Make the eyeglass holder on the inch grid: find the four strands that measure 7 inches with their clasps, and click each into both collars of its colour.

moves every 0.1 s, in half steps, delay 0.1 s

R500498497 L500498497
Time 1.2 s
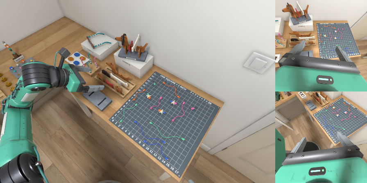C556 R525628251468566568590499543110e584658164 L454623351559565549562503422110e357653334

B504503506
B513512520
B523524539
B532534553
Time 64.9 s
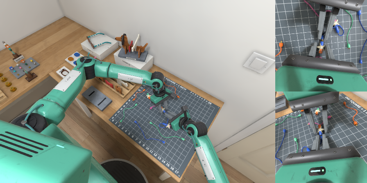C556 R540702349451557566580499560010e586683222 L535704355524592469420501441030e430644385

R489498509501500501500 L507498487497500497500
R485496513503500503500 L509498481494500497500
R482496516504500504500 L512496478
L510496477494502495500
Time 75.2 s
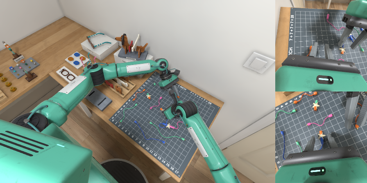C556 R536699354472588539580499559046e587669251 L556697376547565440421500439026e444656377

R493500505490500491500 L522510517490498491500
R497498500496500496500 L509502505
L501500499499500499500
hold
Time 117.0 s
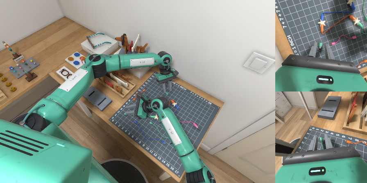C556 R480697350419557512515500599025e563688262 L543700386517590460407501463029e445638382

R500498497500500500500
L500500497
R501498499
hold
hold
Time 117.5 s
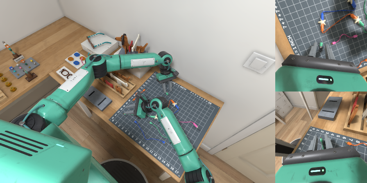C556 R480697350419557512515501599025e563688262 L543700387517590460407501463029e445638382

hold
R497502497501498499500
R496508496501494499500 L500500497500498500500
R493520493501490499500e486508503 L500508497500496500500
R491532492501488499500 L497520497501494501500
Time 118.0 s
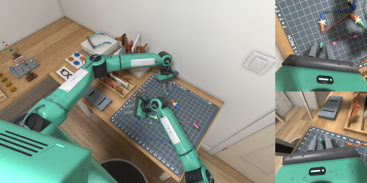C556 R480698350419557511514500599025e563688263 L543700386517590460407501463029e445638382

R493534493 L497526497501494501500
R496530496500496500500 L497526497501496501500
R500520497 L500516497
R500508497 L500508497
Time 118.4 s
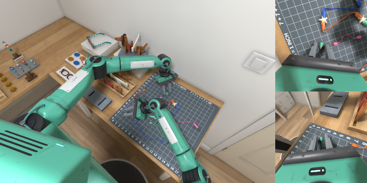C556 R478704349419558507508499600025e560690262 L543705386518591461409501459029e445640382

hold
hold
R499498499501500499475 L500498497500500500471
hold
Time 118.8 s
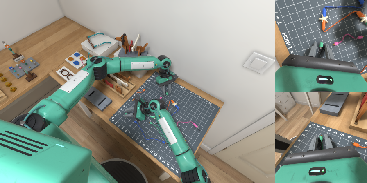C556 R478705349419558506508500600025e560690262 L543706386518591462409501459029e445641381

hold
R501498499
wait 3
R500496497 L499496499
R500490497 L499492499
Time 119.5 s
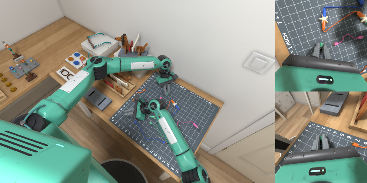C556 R479705349419558507507499600010e560690262 L543706386518591461409500459011e445641381

R503476500500502500500 L499482499500496500500
R512460505500504500500 L500474497500494500500
R530442514500512500500 L500476497500486500500
R552432523500522500500 L500482497500478500500
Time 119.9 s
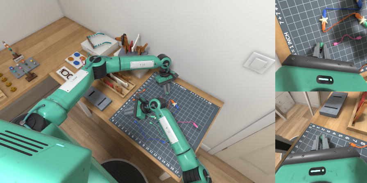C556 R480701350419558508509499600010e561689263 L543704386519591462410500457011e444640382

R571432532500528500500 L493490499500470500500
R582442540500532500500 L483494495500468500500
R590458547500532500500 L457498491500466500500e433490520
R593480547500532500500 L433500484500466500500
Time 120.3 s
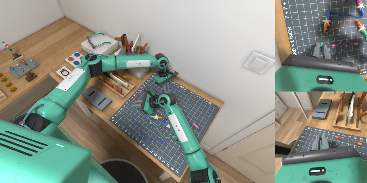C556 R493688357422558522527499596010e569683262 L541701386525591466419500441011e437639384

R587512544500534500500 L414500481500468500500
R578542539500534500500 L407500477500472500500
R564564534500532500500 L406502476500482500500
R554570530501528499500e488528478 L413502477499490501500
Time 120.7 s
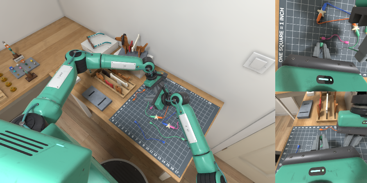C556 R511689366429558540549500587010e573682258 L525702383533591473435501424011e416636389

R529558524501520499500 L433506479
R509538519500512500500 L457506485
R500518511 L480506490
R499506504500502500500 L494502495
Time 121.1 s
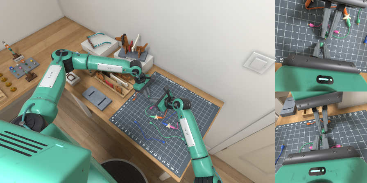C556 R518701372436558550561500579010e571686255 L511703379534591474439500421011e402635388

hold
hold
L500498497
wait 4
R497498500
